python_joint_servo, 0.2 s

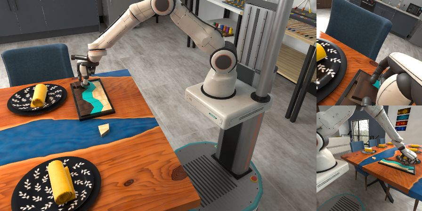R joints 44 44 87 -67 28 100, 570 -570 46, 26 -4 -97, -10 -99 2, 23, tips 24 36 155, 24 96 157, 9 64 89, -14 61 79, -31 59 72. Torso joints 504. Base. Camera 897 762 798, -44 -69 -57, -84 54 0
arm.servo_j([0.771, 0.774, 1.524, -1.166, 0.484, 1.750])
arm.gripper.move(0.023)
arm.move_thumb(0.024, 0.036, 0.155)
arm.move_index(0.024, 0.096, 0.157)
arm.move_middle(0.009, 0.064, 0.089)
arm.move_ring(-0.014, 0.061, 0.079)
arm.move_little(-0.031, 0.059, 0.072)
torso.move(0.504)
base.move(0.000, 0.000, 0.000)

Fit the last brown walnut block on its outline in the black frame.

arm.servo_j([0.721, 0.842, 1.411, -1.138, 0.640, 1.761])
arm.gripper.move(0.008)
arm.move_thumb(0.025, 0.044, 0.152)
arm.move_index(0.025, 0.089, 0.154)
arm.move_middle(0.009, 0.063, 0.089)
